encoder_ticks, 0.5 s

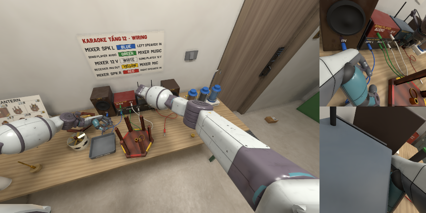R joints 73 0 -82 48 37 -96 129, 809 41 41, 6 9 -99, 23 -97 -7, 15, tips 24 33 133, 26 84 135, 9 54 89. L joints 55 71 -78 88 139 -38 -3, 571 368 76, -27 -80 -54, -93 9 35, 15, tips 24 -33 133, 26 -83 135, 9 -54 93. Torso joints 561. Base. Head 0 45. Camera 120 0 744, 71 0 -71, 0 -100 0
2879,2045,1112,2596,2471,959,3515,15,24,33,133,26,84,135,9,54,89,2671,2859,1161,3045,3634,1617,2015,15,24,-33,133,26,-83,135,9,-54,93,561,0,0,2048,2047,2559

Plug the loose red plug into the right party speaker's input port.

2886,2063,1108,2633,2483,941,3525,15,24,33,134,26,83,135,9,55,93,2670,2859,1160,3045,3634,1618,2015,15,24,-33,133,26,-83,136,9,-54,93,561,0,0,2048,2046,2559
